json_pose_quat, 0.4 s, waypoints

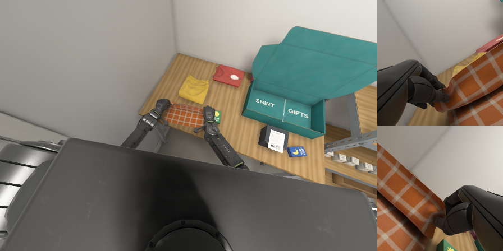R 519 -18 861, 57 9 -82, 81 14 57, 0, tips 13 39 102, 17 48 105, 3 45 104, -11 42 102, -23 43 91. L 523 207 869, 57 -23 -79, -81 3 -59, 0, tips 13 -34 106, 18 -42 105, 7 -40 107, -10 -38 102, -23 -40 92. Base. Camera 111 12 1538, 40 7 -91, 18 -98 0
{"right": {"position": [0.519, -0.018, 0.861], "rotation": [0.195, 0.614, 0.730, 0.228], "gripper": 0.000, "thumb": [0.013, 0.039, 0.102], "index": [0.017, 0.048, 0.105], "middle": [0.003, 0.045, 0.104], "ring": [-0.011, 0.042, 0.102], "little": [-0.023, 0.043, 0.091]}, "left": {"position": [0.523, 0.207, 0.869], "rotation": [0.140, -0.633, 0.703, -0.291], "gripper": 0.000, "thumb": [0.013, -0.034, 0.106], "index": [0.018, -0.042, 0.105], "middle": [0.007, -0.040, 0.107], "ring": [-0.010, -0.038, 0.102], "little": [-0.023, -0.040, 0.092]}, "base": [0.000, 0.000, 0.000]}

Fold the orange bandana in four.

{"right": {"position": [0.498, -0.017, 0.847], "rotation": [0.204, 0.611, 0.727, 0.238], "thumb": [0.015, 0.051, 0.096], "index": [0.017, 0.036, 0.101], "middle": [0.004, 0.041, 0.102]}, "left": {"position": [0.498, 0.208, 0.852], "rotation": [0.146, -0.631, 0.703, -0.296], "thumb": [0.015, -0.061, 0.095], "index": [0.017, -0.029, 0.100], "middle": [0.005, -0.032, 0.102]}}
